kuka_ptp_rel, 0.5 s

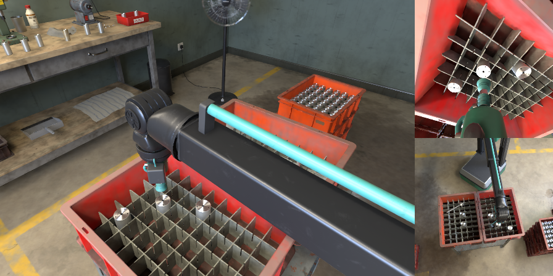R joints -43 94 282 282 0 -93 43, 810 714 120, 0 0 -100, 0 -100 0, 40. Torso joints 619. Camera 400 649 554, 80 -7 -60, -9 -100 0

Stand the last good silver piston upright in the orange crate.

PTP_REL {A1 -0.06, A2 -1.42, A3 -0.3, A4 -0.3, A5 -0.04, A6 1.43, A7 0.09}
GRIP(0.0)
